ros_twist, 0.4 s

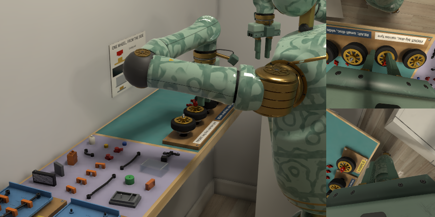R 402 -350 130, -1 0 -100, -56 -83 0, 29. L 394 79 86, 0 0 -100, -8 100 0, 30. Camera -272 1196 558, 55 -75 -36, -81 -59 -1

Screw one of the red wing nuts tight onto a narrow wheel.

right_twist: {linear: {x: 0.000, y: 0.000, z: 0.000}, angular: {x: 0.00, y: 0.00, z: 0.00}}
right_gripper: {position: 0.029}
left_twist: {linear: {x: 0.055, y: 0.039, z: -0.001}, angular: {x: 0.00, y: 0.00, z: 0.63}}
left_gripper: {position: 0.030}
